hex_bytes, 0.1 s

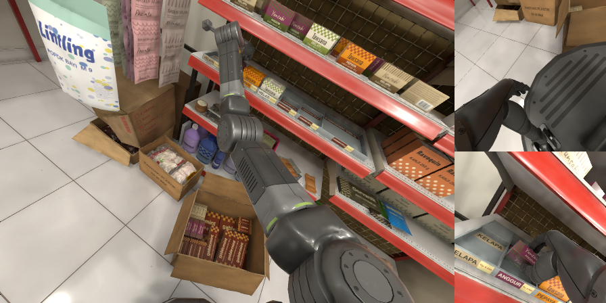R 130 235 755, 23 85 48, 44 -53 73, 23, tips 19 29 124, 22 67 125, 5 65 124, -10 43 56, -22 42 51. L -60 745 -224, 34 93 -16, 44 -31 -85, 96, tips 15 12 123, 21 -106 124, 4 -106 125, -13 -107 122, -28 -104 102. Base. Head -48 29. Camera 1049, 25 70 67, 94 -34 0

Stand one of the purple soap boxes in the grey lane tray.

80A80281E800800800E9E800800800800800800800800800800800800800800800800800800800800800000800800800800800800800800800800800800800800800800800800800800
